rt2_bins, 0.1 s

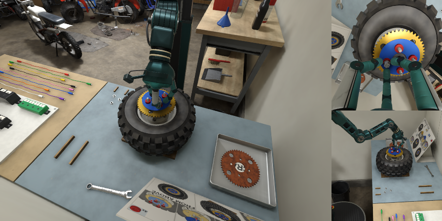R 595 78 220, 0 0 -100, -100 2 0, 23, tips 0 -20 152, 17 10 152, -17 10 152. Base. Camera 954 175 615, -63 -13 -77, -22 98 1

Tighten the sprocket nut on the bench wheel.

0 128 128 128 128 128 128 215 128 128 128 128 128 128 128 128 128 128 128 128
